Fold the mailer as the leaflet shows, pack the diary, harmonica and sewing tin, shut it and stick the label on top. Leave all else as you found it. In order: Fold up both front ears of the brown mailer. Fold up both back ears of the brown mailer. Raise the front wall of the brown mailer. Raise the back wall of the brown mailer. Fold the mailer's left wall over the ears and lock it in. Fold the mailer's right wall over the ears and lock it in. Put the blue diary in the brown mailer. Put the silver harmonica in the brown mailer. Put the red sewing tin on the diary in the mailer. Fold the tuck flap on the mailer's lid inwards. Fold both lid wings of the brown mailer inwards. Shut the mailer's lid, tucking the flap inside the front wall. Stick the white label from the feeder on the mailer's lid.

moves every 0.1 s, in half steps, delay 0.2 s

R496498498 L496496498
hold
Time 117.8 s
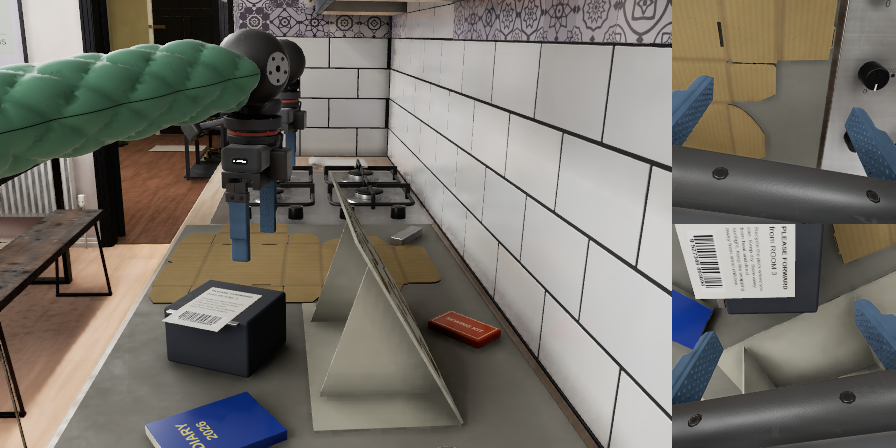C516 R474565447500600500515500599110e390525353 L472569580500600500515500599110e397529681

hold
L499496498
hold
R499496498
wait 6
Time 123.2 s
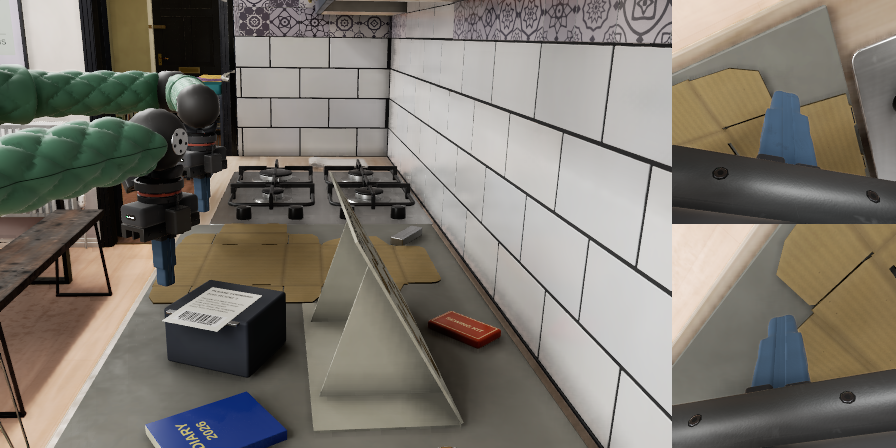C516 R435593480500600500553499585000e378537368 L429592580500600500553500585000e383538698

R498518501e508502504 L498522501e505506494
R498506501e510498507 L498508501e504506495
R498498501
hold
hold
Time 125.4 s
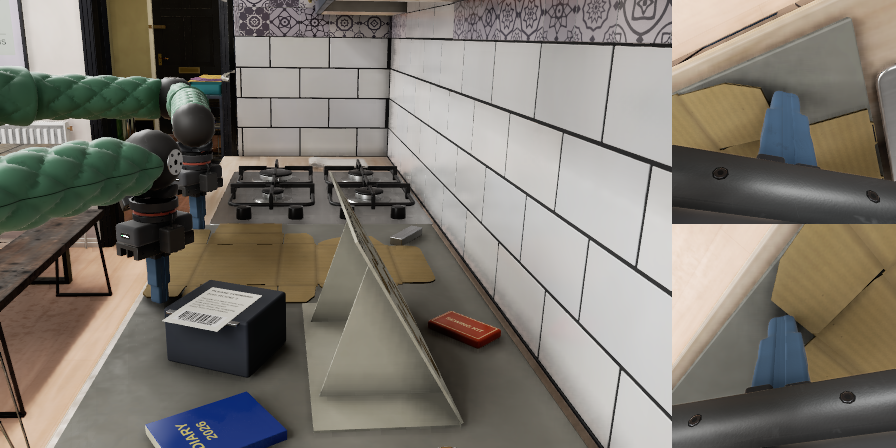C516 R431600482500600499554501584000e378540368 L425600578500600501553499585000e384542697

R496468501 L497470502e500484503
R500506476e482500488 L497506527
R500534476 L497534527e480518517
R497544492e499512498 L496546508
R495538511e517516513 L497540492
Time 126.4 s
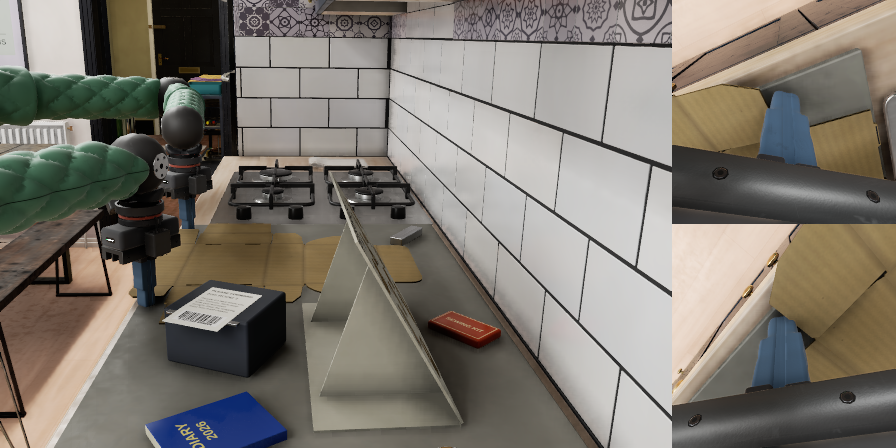C516 R427601482500600499554501584000e376540367 L421601578500600500553500585000e383542698

R495454541 L499454464
R494456551 L499456451
R494468563 L500468438
R494482571e561494555 L503480432
R494490571e560492556 L503488432
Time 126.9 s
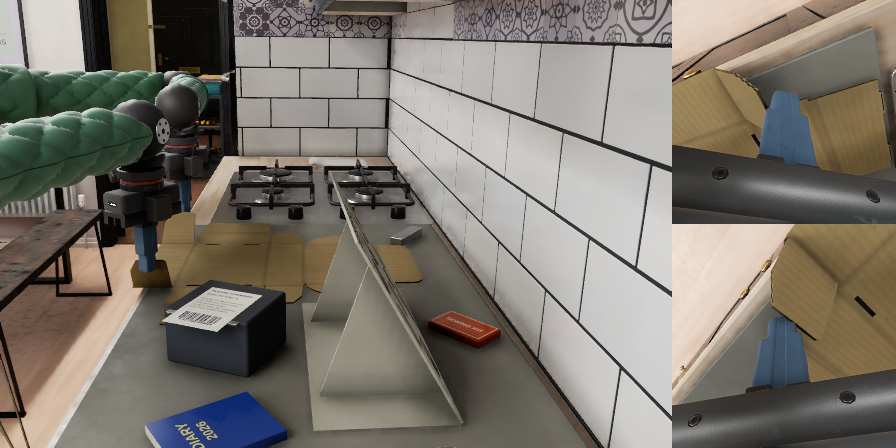C516 R426590490500600499554501584000e382536371 L421590569500600501553500585000e389538692

R492498567e555502556 L501500436
R493514562e550514553 L500518441
R493530552 L499530451e534522451
R491548539 L502548464e523532466
R491552526 L504550478e514530475
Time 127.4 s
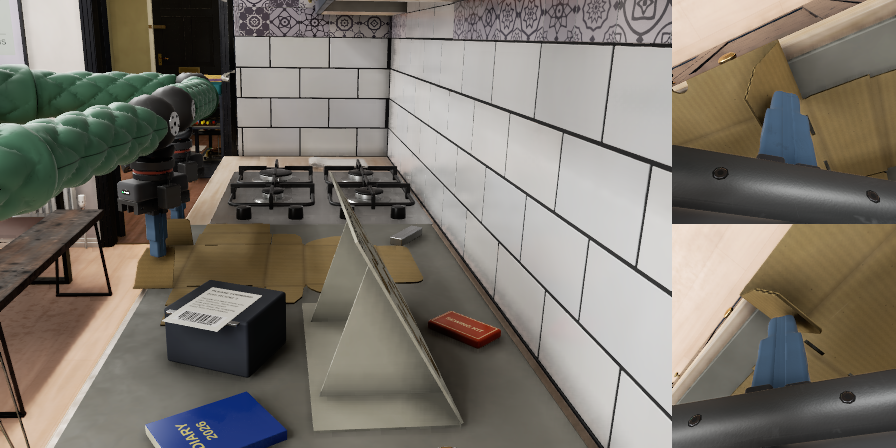C516 R426591507500600499554501584000e396535384 L422591553500600500553500585000e401538678

R492548513 L500548490
R497526502 L498528501
R501488492 L497486512
R503464480 L493460525
R506448467 L494446536
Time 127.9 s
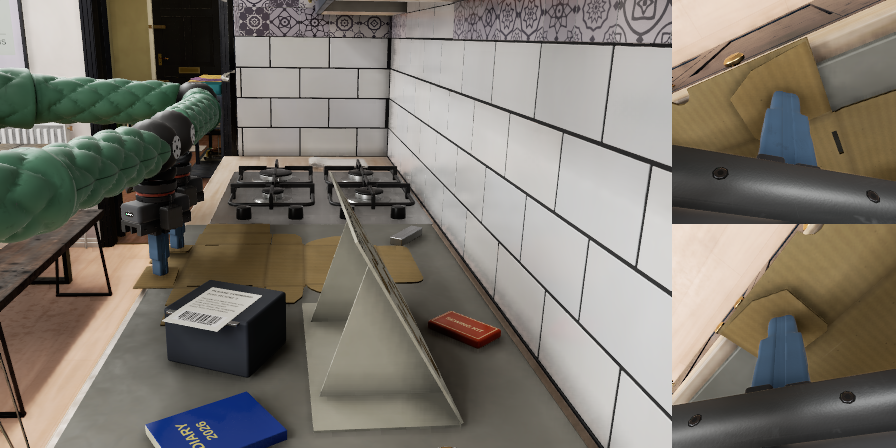C516 R425600511500600500554500584000e400541388 L423600548500600500553500585000e405543672

R503448459 L493448545
R500460448 L492464555
R501476443 L493476559e462490547
R506488454 L502488550e467492540
R516496471 L514496537
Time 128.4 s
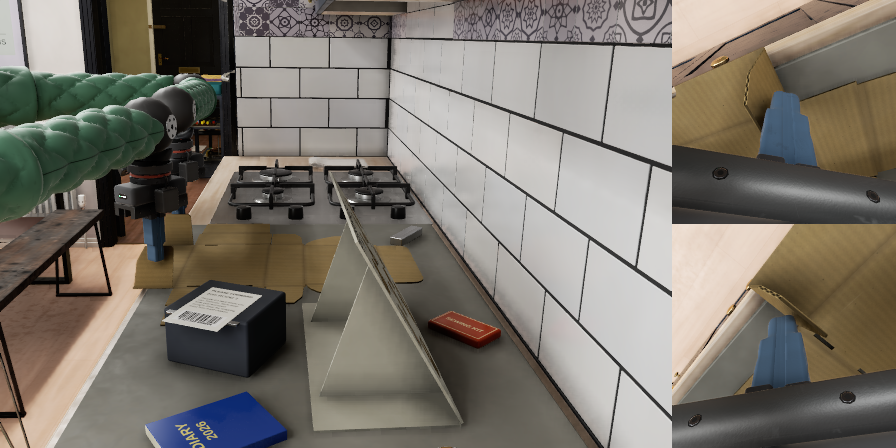C516 R426590500500600500554500584000e393536381 L422590559500600500553500585000e399539681

R545506480 L544508530
R575510481 L571510530
R593516478e515506514 L588516533
R595516479e520506518 L593516537
R595514479e524508523 L590516536e507508490
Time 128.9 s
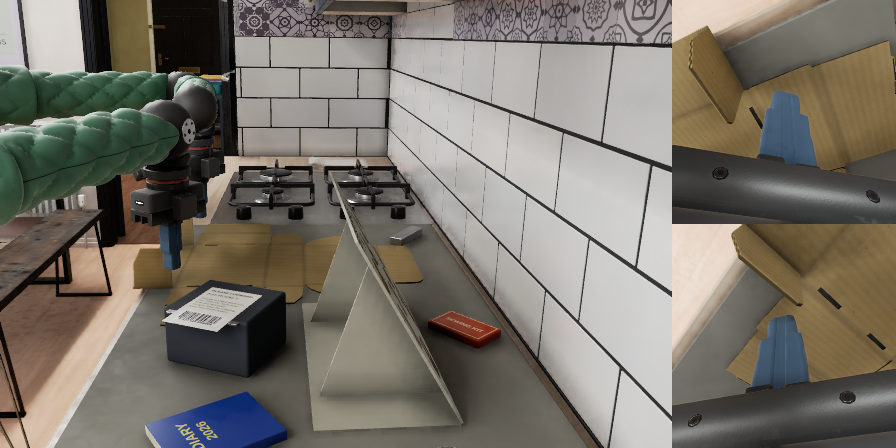C516 R437591492499600500554500584000e388537376 L432591568500600500553500585000e393538688

R594516480e526512526 L590516536
R595512479 L592510535
R593520478 L589520535
R585514481 L581514531
R573510485 L570512529
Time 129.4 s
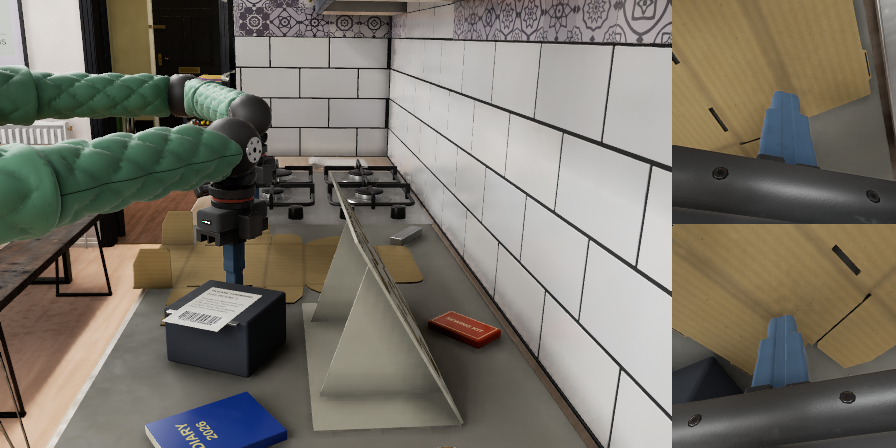C516 R463596486499600500554501584000e392538380 L457596577499600500553500585000e394539687

R552506490 L550508521
R533502494 L531504512e514504482
R513498498 L512500506
L502498503
R498498501
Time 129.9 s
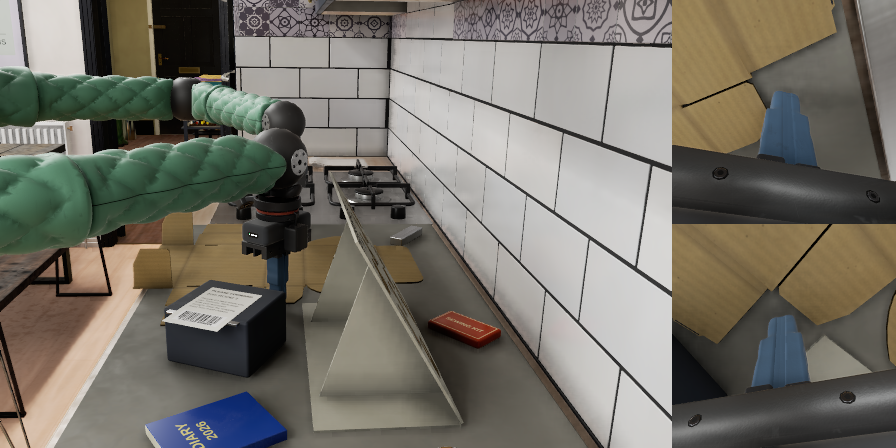C516 R478599482499600500554501584000e397539384 L472599582500600500553500585000e396541684

R498498501
hold
hold
R501510502500498500500 L495510496500498500500
R504522502500496500500 L493522493
R503520508 L495520489500498500500
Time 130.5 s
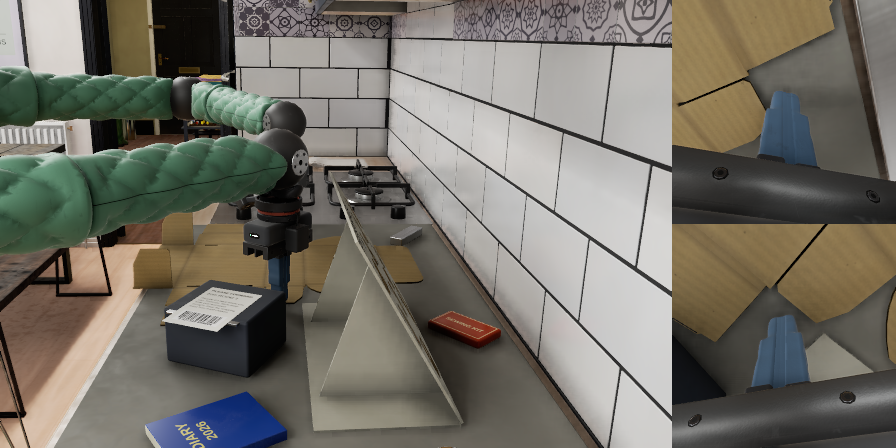C516 R478599482500600500554500584000e397539385 L472599582500600500553500585000e396541684

R501504512 L497504490
R499488513 L499488491
R497476510 L498474494
R496454518 L500454486
R495444521e517480517 L497444482
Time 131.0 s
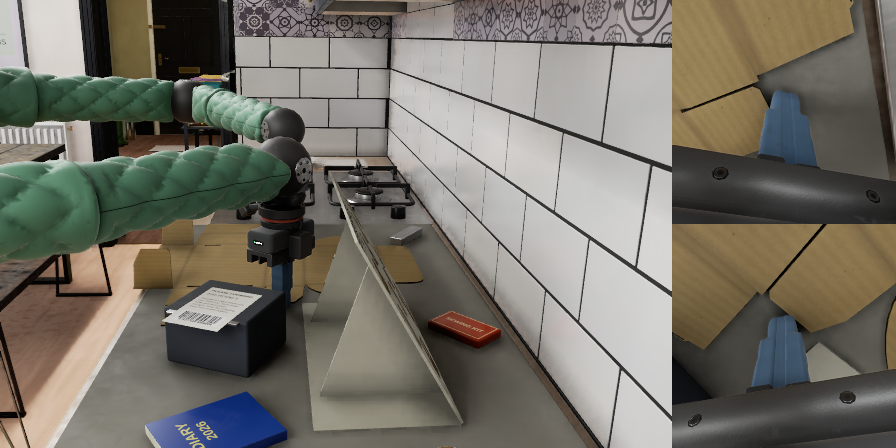C516 R479602483499600499552501585000e398541386 L472602580500600501552500585000e397542683

R497466500 L497468502e504488495
R501502477e497506495 L494504526e500494497
R501530477502500499500 L497530527e491514509
R495552493 L497552510e500536497
R498532511 L501534492
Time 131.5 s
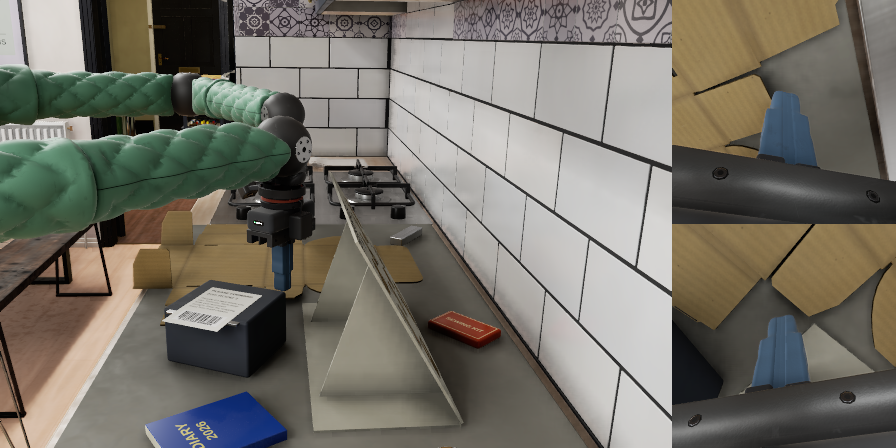C516 R479596482500600500552500585000e398536386 L471596581500600501552500585000e397538683

R498508518 L501508484
R496486518 L497486485
R493470515 L496472488
R495458521 L497458482
R495454528 L499454474
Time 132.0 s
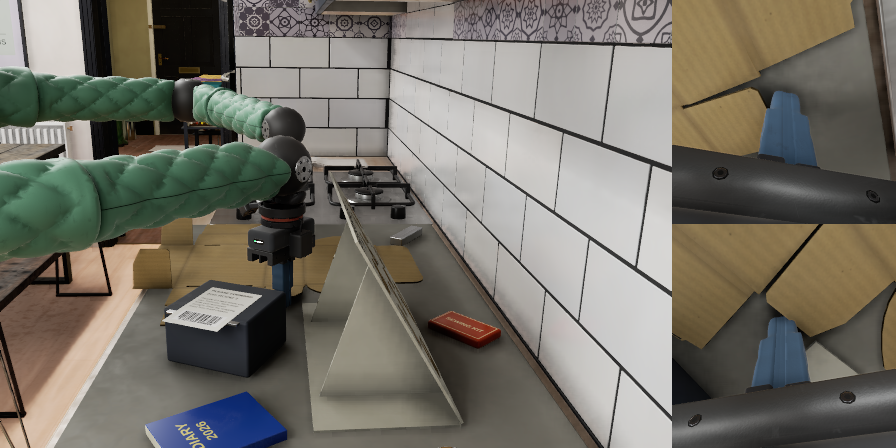C516 R479601484500600500552500585000e398540386 L472601579500600500552500585000e398542682

R495454541 L499454464
R494458551 L501460453
R492466565 L501468440
R493480569 L503480432
R494488571e540496553 L504488433e536496444
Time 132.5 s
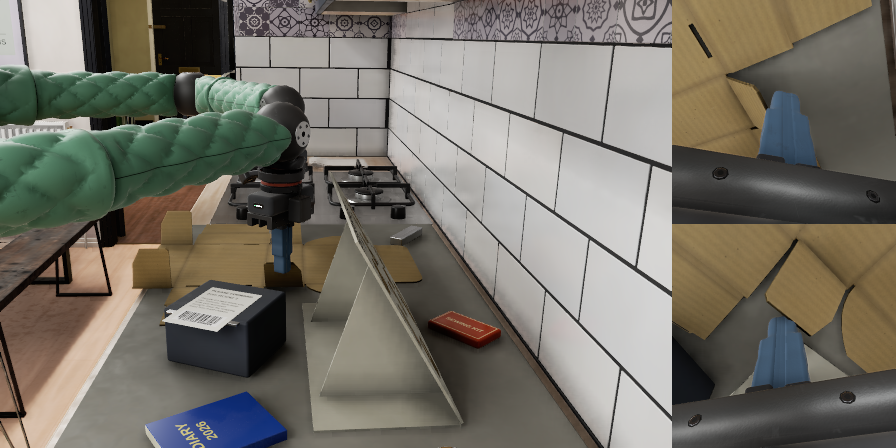C516 R479590492500600500552500585000e402536390 L472590571500600500552500585000e402537678

R492500567 L502500434e537496442
R490514559 L501514443e530514449
R490530551 L499530451e525528455
R492544537 L503546466e519530464
R491556526 L505556479
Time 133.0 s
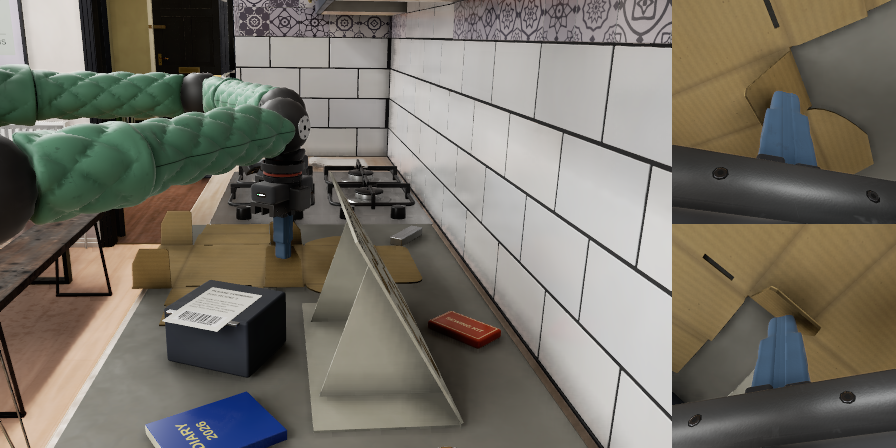C516 R478591509500600500552500585000e410535400 L473591554500600500552500585000e410537665

R494548512 L503546490
R498524504 L500524500
R500488493 L494486512
R503462480 L491458526
R504444465 L490442541
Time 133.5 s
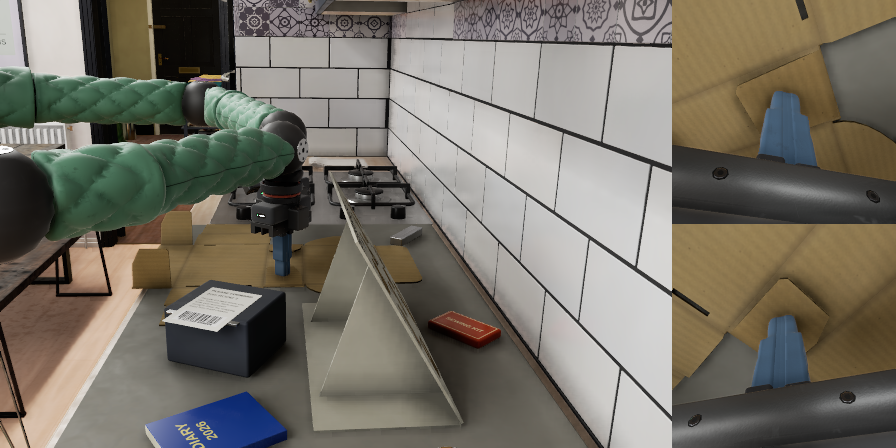C516 R477600513500600500552500585000e412540404 L474600550500600500552500585000e412542660

R503444456 L490446551
R499462447 L490464559
R501478443 L489478560500498500500e478490535
R496488456e485496479 L477490543500494500500e483494527
R483494476e492496489 L461494521500490500500e487504519
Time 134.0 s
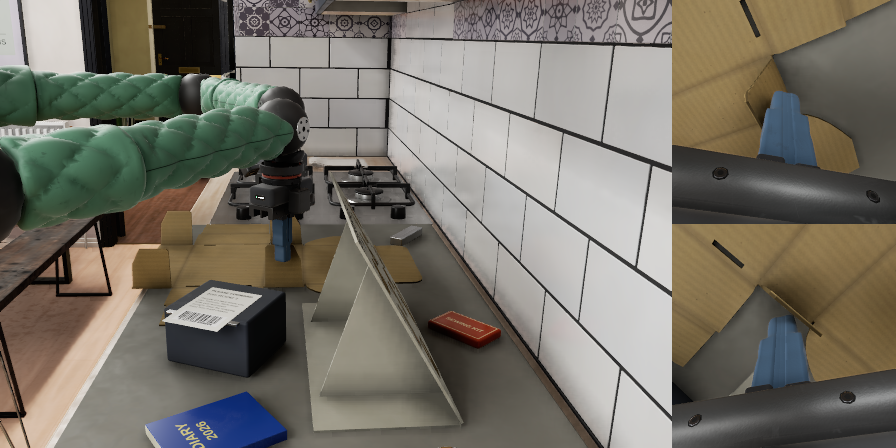C516 R478590502500600500552500585000e408536398 L472590562500600500552500585000e407537669

R450496492 L430498506500482500500
R422504501 L401500499500474500500
R428504510 L386500498500470500500
R451504521 L386498495500470500500e480506524
R467512546 L387502497500470500500e480502524
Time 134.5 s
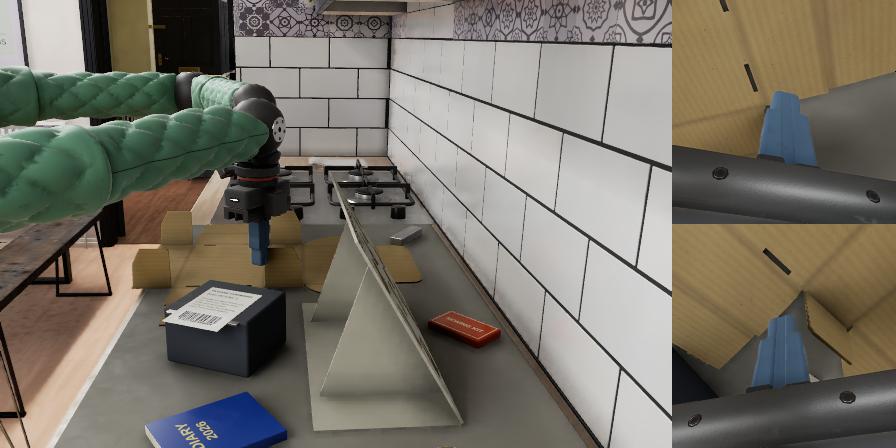C516 R467590497500600500552500585000e401535390 L456589566501600500538500592000e401537679

R468522569 L387502497498470501500
R469530577 L386506498500470503500
R473522569 L387500497500470503500
R479528542 L386500495498470501500
R488532518 L392498494500472500500e491502509
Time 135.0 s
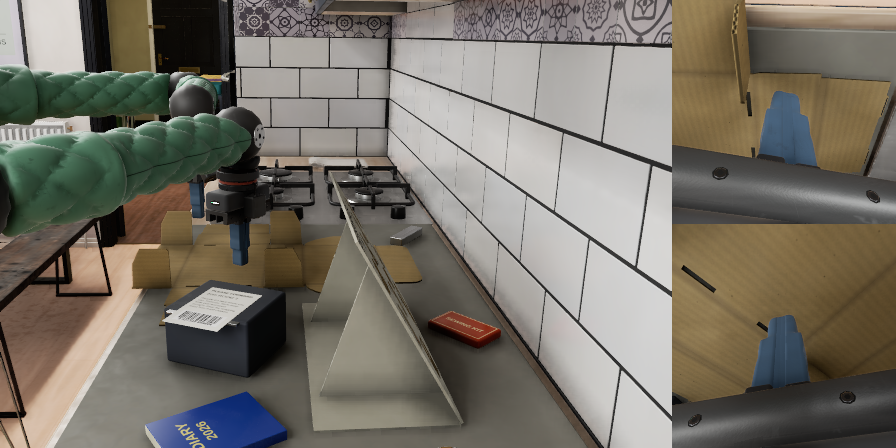C516 R459595511500600500552500585000e406537395 L427590565501600500512500599000e395538686

R495526503 L425500488501480502500
R497520500 L462504481501490502500
R497518500 L488512467
R494518499 L500518458
R494520499 L503516463
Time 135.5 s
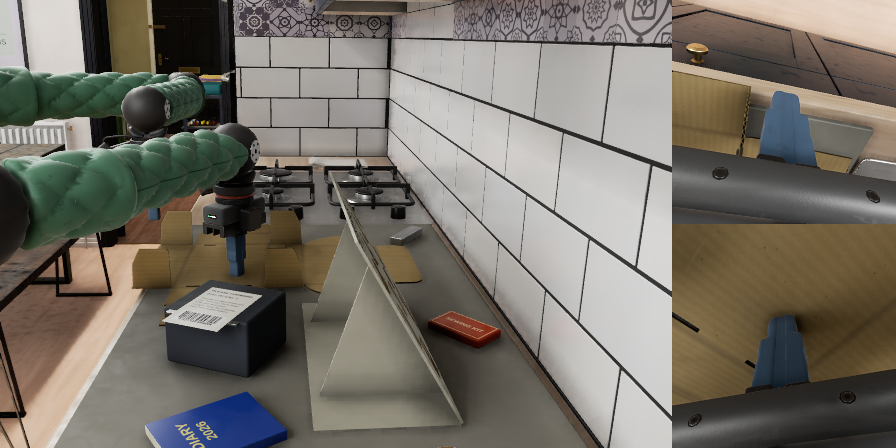C516 R457602515500600500552500585000e408542399 L408591563501600501494499600000e394538688

L503510476
L500502490
hold
hold
hold
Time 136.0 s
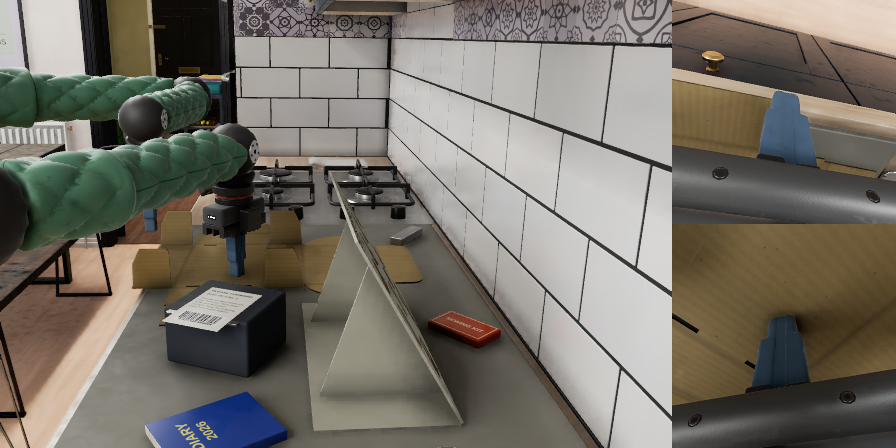C516 R457602515501600500552500585000e408542399 L408595556500600501494499600000e399541681

L508500501497498500500
L518498502
L522484504
L522466504
L532456504
L544456503
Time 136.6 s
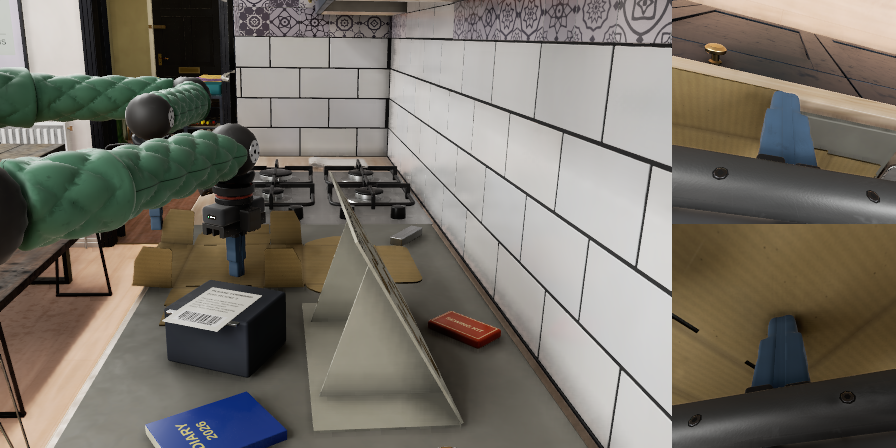C516 R457602515501600500552500585000e408542399 L412593556500600499493501600000e399541681

L557462504
L563476506e505488494
L569488507e510492493
L566500507e507500490
L559512507e507508490
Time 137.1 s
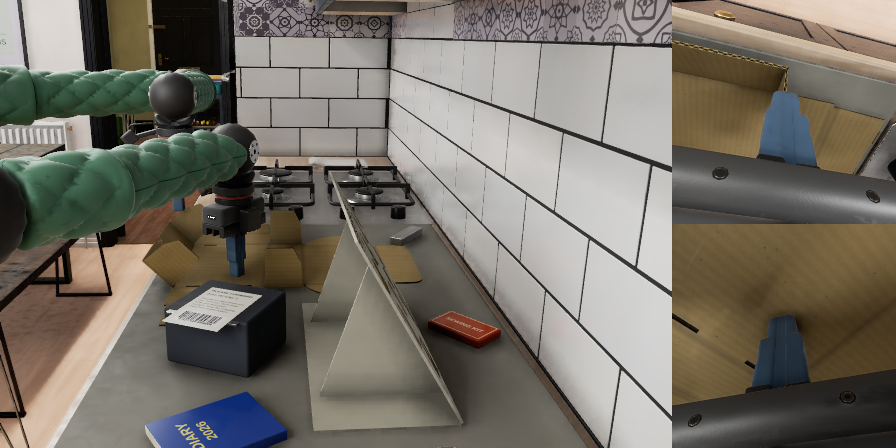C516 R457602515501600500552499585000e408542399 L424584557500600499493501600000e399536680

L549520507
L532518504
R494514499 L511512502
R494482499498508501500 L480496500
R494448499498518501500e505478507 L454482498
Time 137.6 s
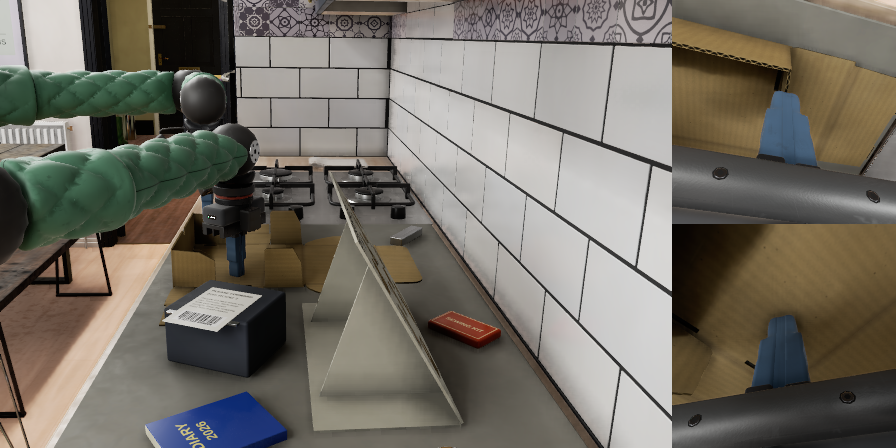C516 R457602515501600500552500585000e408542399 L436586558500600499493501600000e401536679

R496424501500528500500e505466504 L430480496
R496420501500536500500 L419484494
R496436498500538500500 L441494486
R507440495500540500540 L477494475
R516462488500540500540 L508500460
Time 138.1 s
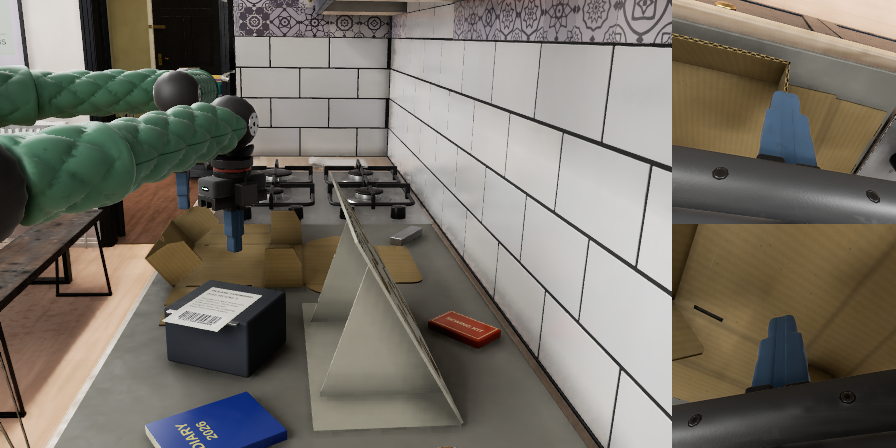C516 R456588515500600500570500572000e408536399 L423583557501600499493501600000e400535680

R524474483500540500540 L525506453
R533484477500538500540 L534514458
R535494473500538500540 L539522472e521512468
R537498473499540498540 L553534482
R537498473499538498540 L564542483
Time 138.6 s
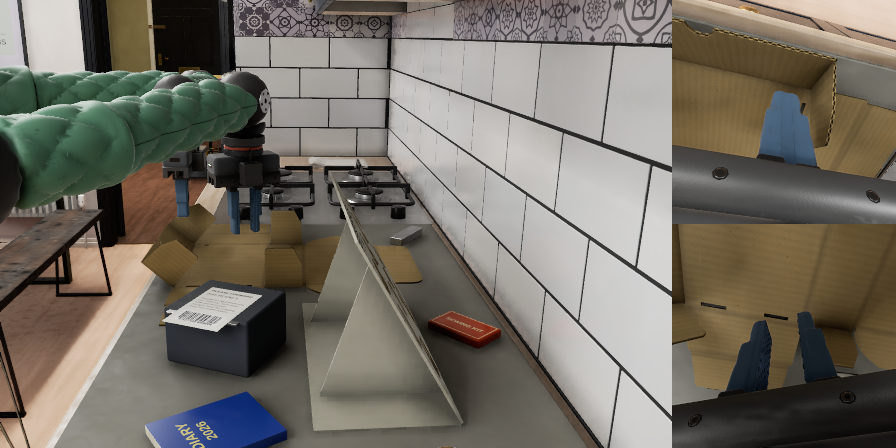C516 R462581511499600500590500543034e408532398 L428585547500600500493500600000e406536672

R539500472500538500540 L563546485
R537500473500536500528 L552540487
R524510483499526498500 L530536491
R513524491499514498500 L513536498
R502556499 L501528502
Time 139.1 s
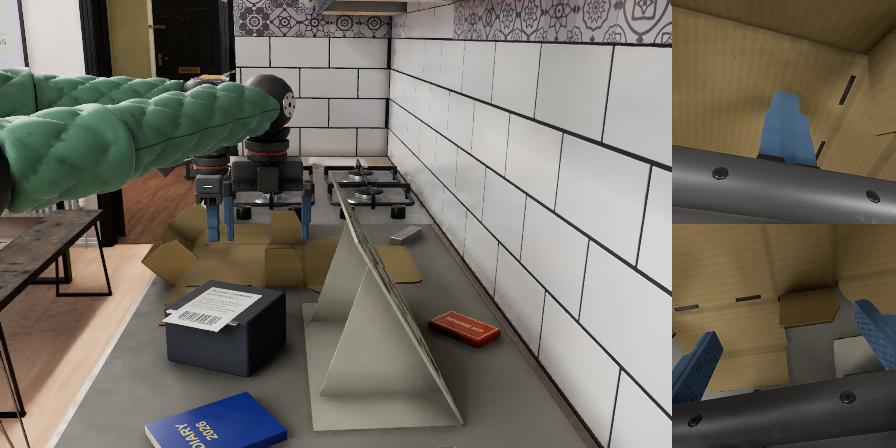C516 R473581503499600500599501510110e406532396 L443596542500600500493500600000e410541665

R498578501500502500500e505534507 L497520502
R497558502e505526507 L494516502
R500520500 L492518503e500510497
R498500501
hold
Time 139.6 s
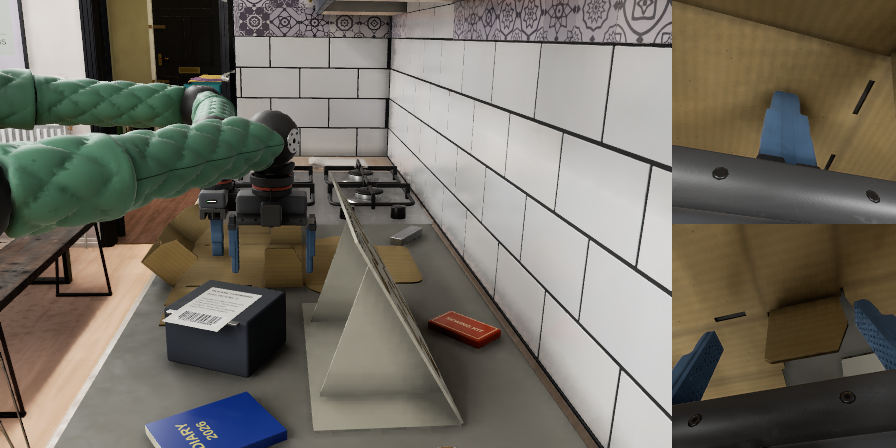C516 R474595502500600500600500506110e406537395 L443602542501600499493501600000e410544664

hold
hold
R491494501
R484492502
R480480502
